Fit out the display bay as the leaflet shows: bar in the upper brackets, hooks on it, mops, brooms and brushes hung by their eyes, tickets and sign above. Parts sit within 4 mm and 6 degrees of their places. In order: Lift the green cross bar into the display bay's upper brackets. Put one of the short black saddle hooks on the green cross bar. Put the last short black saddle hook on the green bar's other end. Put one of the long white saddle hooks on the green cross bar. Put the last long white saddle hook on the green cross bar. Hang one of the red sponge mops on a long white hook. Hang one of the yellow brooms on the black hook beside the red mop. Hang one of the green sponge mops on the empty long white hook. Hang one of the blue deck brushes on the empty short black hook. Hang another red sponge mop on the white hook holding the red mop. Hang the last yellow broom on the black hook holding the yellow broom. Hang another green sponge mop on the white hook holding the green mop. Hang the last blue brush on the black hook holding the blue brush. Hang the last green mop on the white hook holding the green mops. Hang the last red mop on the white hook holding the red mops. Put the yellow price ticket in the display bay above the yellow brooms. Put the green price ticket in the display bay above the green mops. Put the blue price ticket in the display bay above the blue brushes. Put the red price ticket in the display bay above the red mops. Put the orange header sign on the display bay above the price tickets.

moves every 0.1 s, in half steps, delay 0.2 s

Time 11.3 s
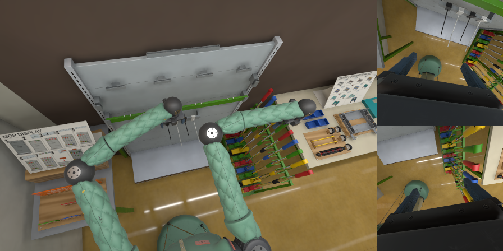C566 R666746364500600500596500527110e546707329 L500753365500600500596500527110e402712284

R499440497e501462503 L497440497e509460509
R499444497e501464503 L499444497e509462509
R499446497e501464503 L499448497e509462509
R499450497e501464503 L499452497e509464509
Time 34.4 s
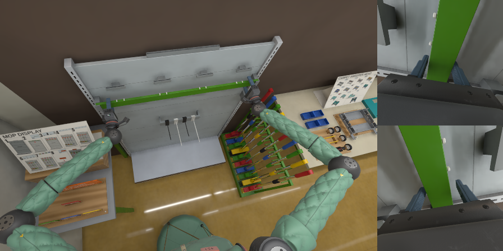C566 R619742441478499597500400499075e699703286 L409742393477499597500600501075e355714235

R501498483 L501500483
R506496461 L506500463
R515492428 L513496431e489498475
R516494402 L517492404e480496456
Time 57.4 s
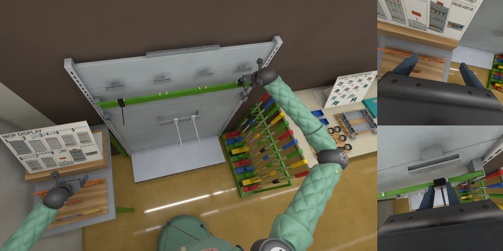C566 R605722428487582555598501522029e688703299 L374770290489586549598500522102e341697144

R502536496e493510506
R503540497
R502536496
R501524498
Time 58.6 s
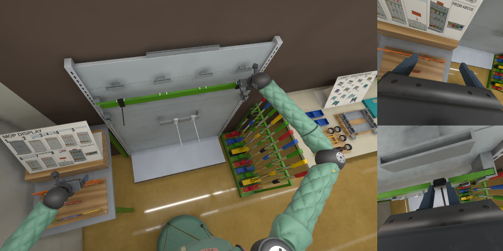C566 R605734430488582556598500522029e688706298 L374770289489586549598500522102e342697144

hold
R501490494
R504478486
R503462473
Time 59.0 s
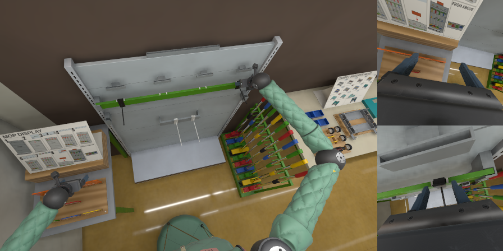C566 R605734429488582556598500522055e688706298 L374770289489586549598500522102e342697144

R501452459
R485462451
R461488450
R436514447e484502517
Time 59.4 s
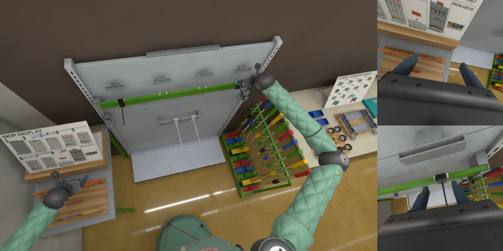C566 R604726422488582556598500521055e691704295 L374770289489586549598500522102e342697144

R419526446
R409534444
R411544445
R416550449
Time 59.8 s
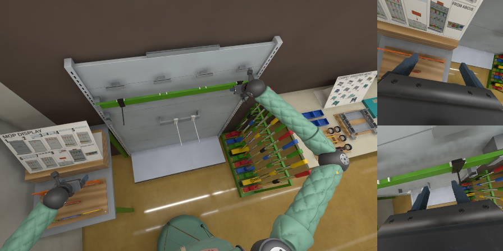C566 R588731412488582556598500521055e689705298 L374771290489586549598500522102e341697144

R417558456
R420566464e455530537
R425572471e453530536
R430578475e455536532
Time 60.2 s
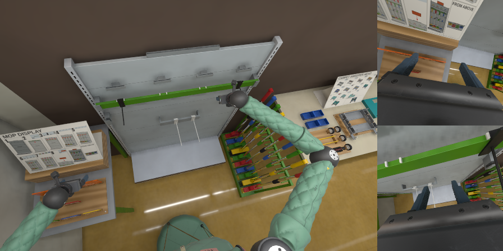C566 R570743403488582556598500521055e683711303 L374770289489586549598500522102e342697144

R428582474e450544533
R430580475e446546533
R431578478e444544532
R429580477
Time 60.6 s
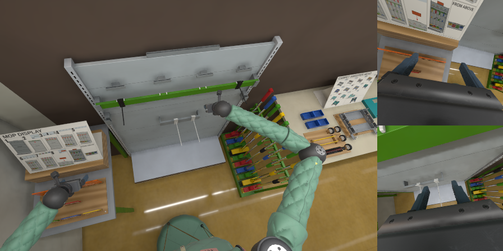C566 R555760398488582556598500521055e674718309 L374771290489586549598500522102e342697144

R427580476
R429580477
R430582480e436548526
R432584485
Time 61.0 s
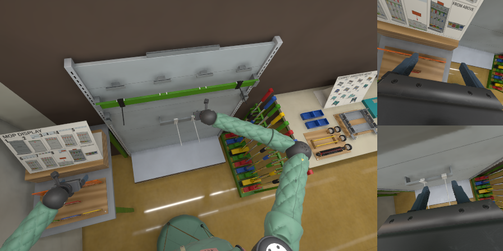C566 R539778394488582556598500522055e663728315 L374771289489586549598500522102e342697144

R433580492
R432588496
R434586505e422550518
R437586513e420546517
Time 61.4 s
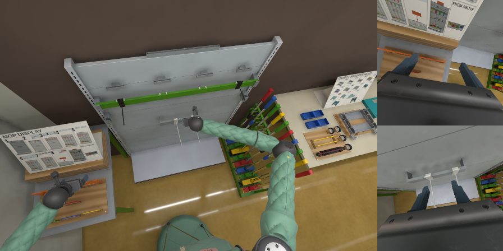C566 R524796393488582556598500521055e649738319 L374771289489586549598500522102e342697144

R444578523e424542514
R454572523
R467552520
R481528513501498503500
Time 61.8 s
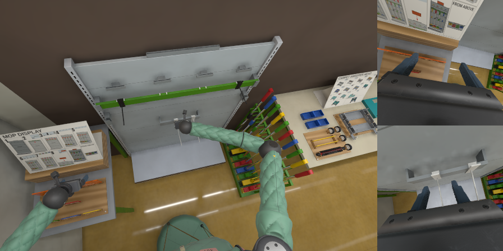C566 R512813397488582556598499521055e635747322 L374771290489586549598500522102e342697144

R493512506
R501502503
hold
hold
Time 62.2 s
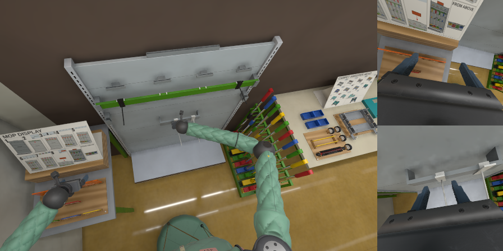C566 R509818400487582556597500522055e632749322 L374771289489586549598500522102e342697144

R501498498
hold
hold
hold
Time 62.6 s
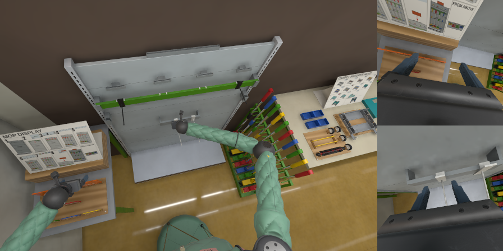C566 R509818400487582556597500522055e632750322 L374771289489586549598500522102e342697144

hold
hold
R504496500
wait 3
R502506505
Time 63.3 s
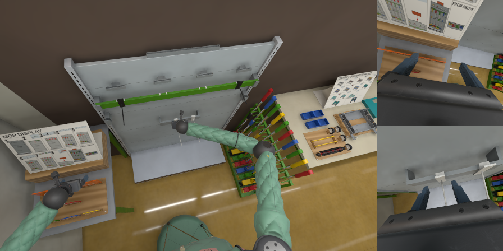C566 R509818400487582556597500522055e632749322 L374771289489586549598500522102e342697144

R501518513
R497534525502502501500
R497544531e458516505
R497540527
R499526522
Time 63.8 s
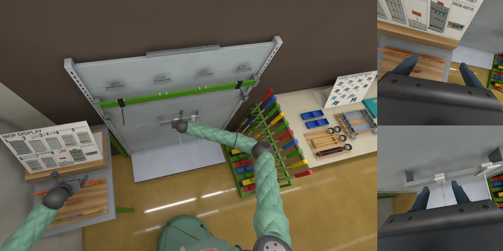C566 R509823404487582556598500522055e628752322 L374770289489586549598500522102e341697144

R502514510
R501502503
hold
R503498499503500499460
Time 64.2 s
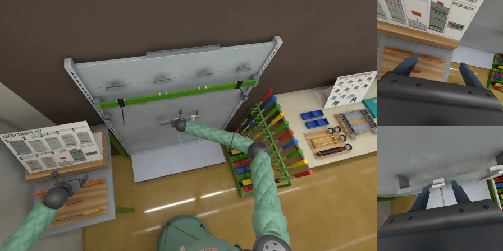C566 R508829408487582556598500521055e626753322 L374771290489586549598500522102e342697144

R503498499503500499460
R501498498500500500460
R503498499500500500462
R503498499
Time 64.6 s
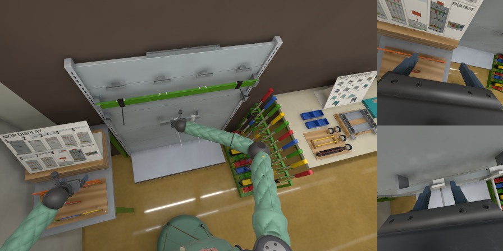C566 R508829408488581557598500522030e626753322 L374771289489586549598500522102e342697144

hold
hold
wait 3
R503482499
R503462499
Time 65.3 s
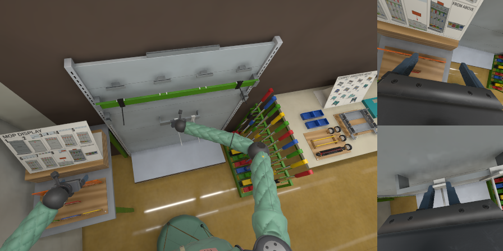C566 R508829408488581557598500522029e626753322 L374771289489586549598500522102e341697144

R502428496
R501404492e506462516
R500394476e510458516
R498394462e512462512
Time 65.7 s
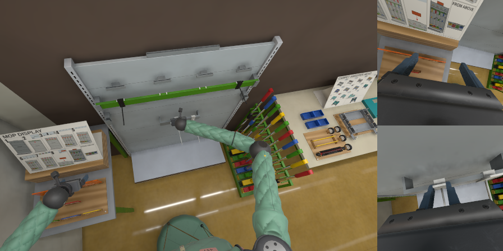C566 R508817407488581557598500522029e628749323 L374771290489586549598500522102e342697144

R490396454e503466512
R486396459e495464515
R476394465e483464519
R468394473e470464522
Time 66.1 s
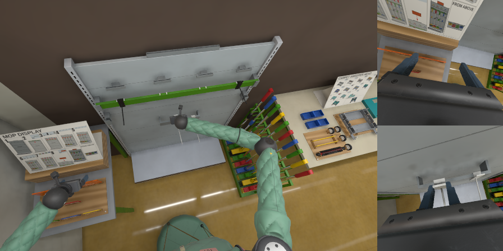C566 R506796399488581557598500522029e632740326 L374770289489586549598500522102e342697144

R461394480e461462524
R459392484e456462524
R463394485e457460522
R466392487e455460522
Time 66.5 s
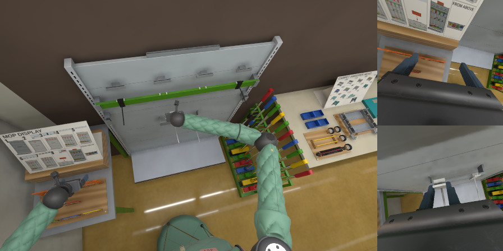C566 R498774395488581557598500522029e627732330 L374771290489586549598500522102e342697144

R471388491e458456521
R476386494e461452520
R479386497e461452518
R484388502e462452516
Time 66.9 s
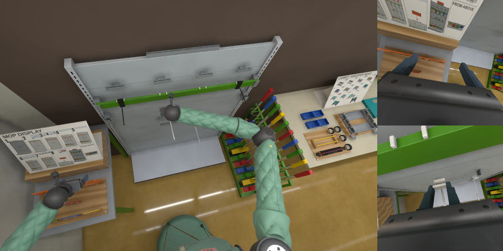C566 R492755394488581557598500522029e622725333 L374771289489586549598500522102e342697144

R491390505e467452514
R497396507e468454512
R499418506e472464509
R501444503e480474506
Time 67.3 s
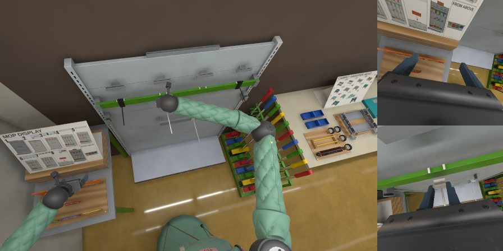C566 R488730395488581557598500522029e617711337 L374771289489586549598500522102e342697144

R502466501
R504480502
hold
hold
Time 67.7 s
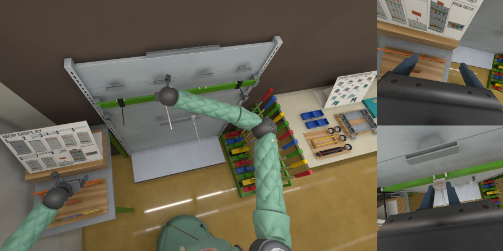C566 R488722395488581557598500522029e615707338 L374771289489586549598500522102e342697144

hold
hold
R500494509497500501500
R497492521
R495494531
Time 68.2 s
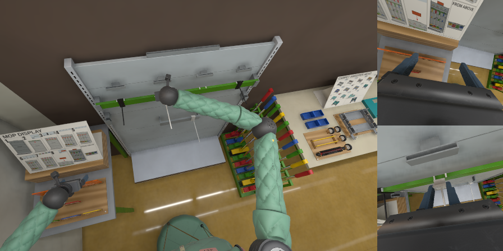C566 R488722396488581557598500522029e615707338 L374770289489586549598500522102e342697144

R494500532
R497508521500500500500
R503516508
R504528500
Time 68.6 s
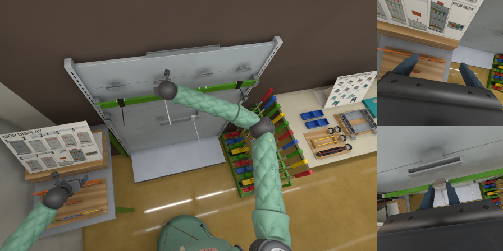C566 R486723403488582556598500521029e612707338 L374771290489586549598500522102e342697144

R503536497
R503538497e489518500
R503534497
R503522497
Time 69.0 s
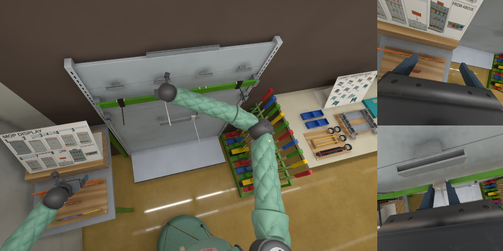C566 R486730403488582556598500521029e613710338 L374770289489586549598500522102e342697144

R502508496
hold
R503498497
hold
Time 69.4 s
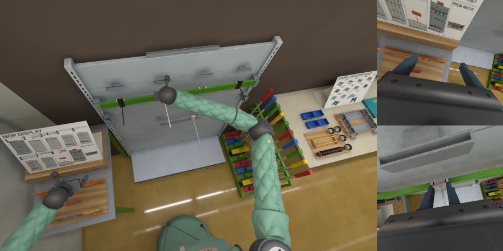C566 R486734403488582556598500521029e613712337 L374771289489586549598500522102e342697144

hold
R503498497498500499526
hold
hold
hold
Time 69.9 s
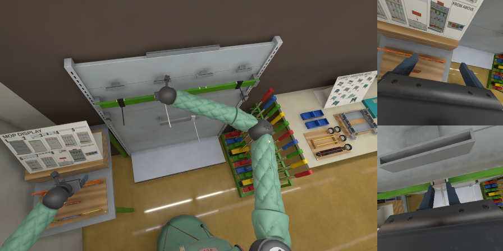C566 R486734403488582556598500522033e613712337 L374771289489586549598500522102e342697144

hold
hold
R503490493
R507476485
R513462475
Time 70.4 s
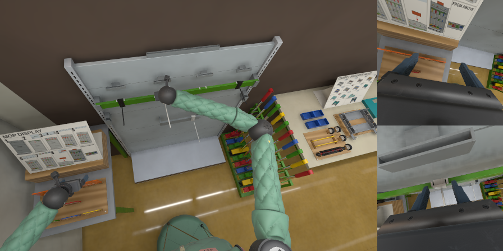C566 R486734403488582556598500522055e613712337 L374771289489586549598500522102e342697144

R523452464
R540464465
R565488477e548500491
R588512485e571510484
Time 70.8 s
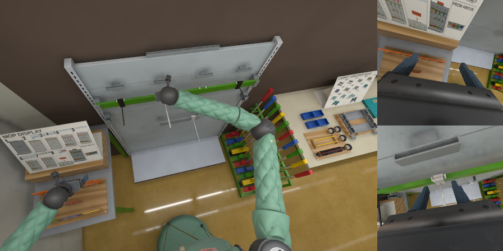C566 R489727397488582556598500522055e615710337 L374771289489586549598500522102e342697144

R604526488e588518476
R605538490e587524471
R604548492500500500500e587526467
R590562494
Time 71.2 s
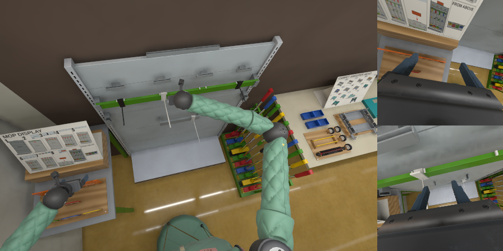C566 R510731394488582556598500522055e637712331 L374770289489586549598500522102e342697144

R576578497
R560592498
R548600502e536540474
R539604502
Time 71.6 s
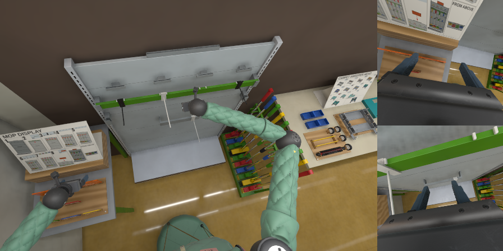C566 R526747393488582556598500522055e652719323 L374770289489586549598500522102e342697144

R539602502
R539606502
R540604505e516540479
R534604507e510538483
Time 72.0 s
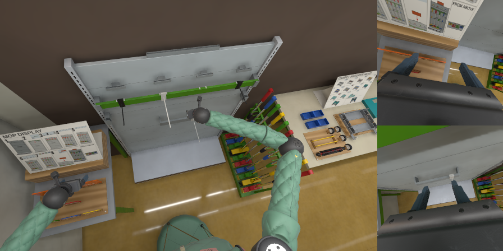C566 R534770394488582556598500522055e659728317 L374771289489586549598500522102e341697144

R534606513e505538485
R529606519e497542488
R527606528e489542491
R520600533e479540497
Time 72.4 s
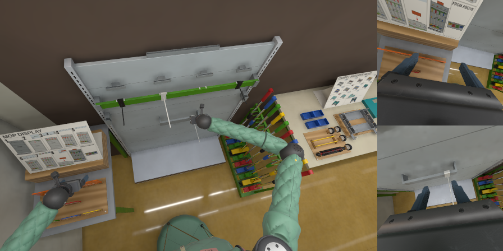C566 R539790396488582556598500522055e661733314 L374770289489586549598500522102e342697144

R515594540e473538501
R509580539e467534505
R506560531
R504534521
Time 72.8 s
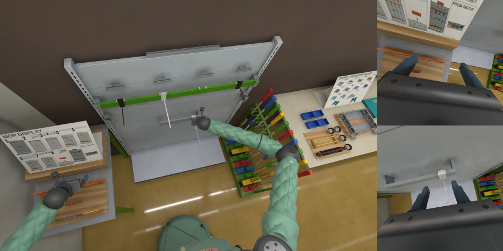C566 R543813404488582556598500522055e658743312 L374771289489586549598500522102e342697144

R502516510
hold
R503498499
hold
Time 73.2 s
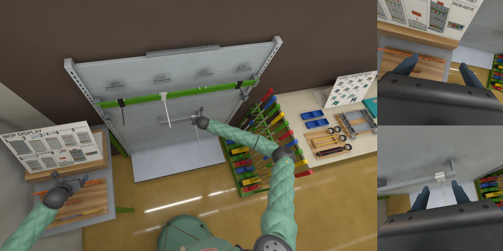C566 R543818407488582556598500522055e656745313 L374771289489586549598500522102e342697144

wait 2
R502506505
R501518513
R496536524502500501500
R495544531
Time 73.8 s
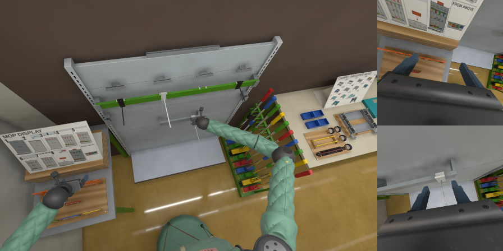C566 R543819408488582556598500522055e655746313 L374771289489586549598500522102e342697144

R495540526
R500528520502500501500
R502514510
R501504503
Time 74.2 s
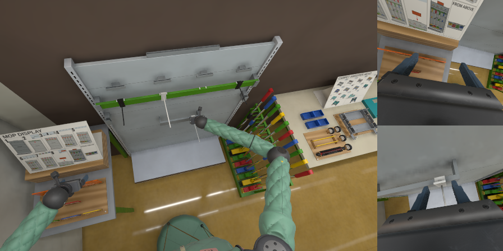C566 R542827414488582556598500522055e650749314 L374771290489586549598500522102e341697144

R500498500
hold
hold
R503496499500500500460
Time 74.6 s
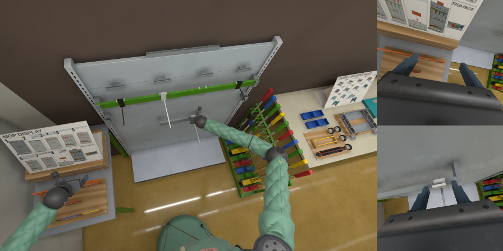C566 R542829415487581557598500522055e649750314 L374770289489586549598500522102e342697144

R503496499500500500460
R503496499500500500460
R503498499500500500460e488498508
R503498499500500500470
hold
